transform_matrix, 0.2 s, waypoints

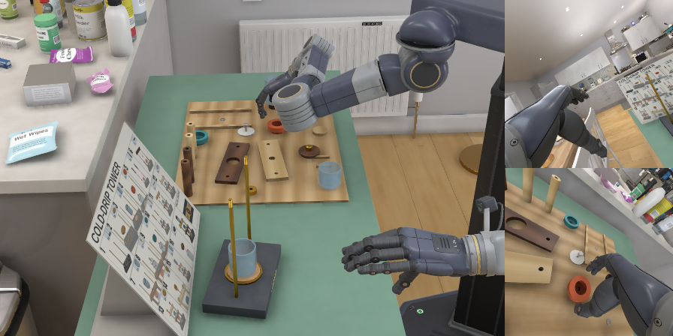R -33 -648 58, 0 0 -100, 17 -99 0, 70, tips 15 4 125, 23 89 126, 6 89 126, -10 40 66, -21 39 59. L 712 -67 289, 26 -68 -69, -43 56 -71, 96, tips 15 12 123, 21 -106 124, 4 -106 125, -13 -107 122, -28 -104 102. Base. Camera 1501 203 1013, -72 -44 -54, -50 86 -3
right matrix: 0.985 0.172 0.000 -0.033 0.172 -0.985 0.004 -0.648 0.001 -0.004 -1.000 0.058; gripper: 0.070; thumb: 0.015 0.004 0.125; index: 0.023 0.089 0.126; middle: 0.006 0.089 0.126; ring: -0.010 0.040 0.066; little: -0.021 0.039 0.059
left matrix: -0.865 -0.432 0.256 0.712 -0.480 0.559 -0.676 -0.067 0.149 -0.707 -0.691 0.289; gripper: 0.096; thumb: 0.015 0.012 0.123; index: 0.021 -0.106 0.124; middle: 0.004 -0.106 0.125; ring: -0.013 -0.107 0.122; little: -0.028 -0.104 0.102
base: 0.000 0.000 0.000

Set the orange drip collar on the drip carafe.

right matrix: 0.985 0.172 0.001 -0.033 0.172 -0.985 0.005 -0.648 0.001 -0.005 -1.000 0.054; gripper: 0.071
left matrix: -0.865 -0.432 0.256 0.712 -0.480 0.560 -0.676 -0.067 0.149 -0.707 -0.691 0.288
